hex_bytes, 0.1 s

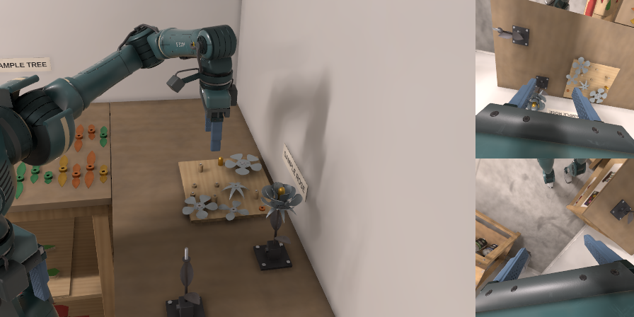R -266 558 429, 0 100 0, 48 0 88, 110. L -18 564 933, 0 100 0, -19 0 98, 71. Base. Camera 1800, 4 55 83, 100 -6 0

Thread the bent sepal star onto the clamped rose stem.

8008008008008008000007838C490A8038036E7611800800800
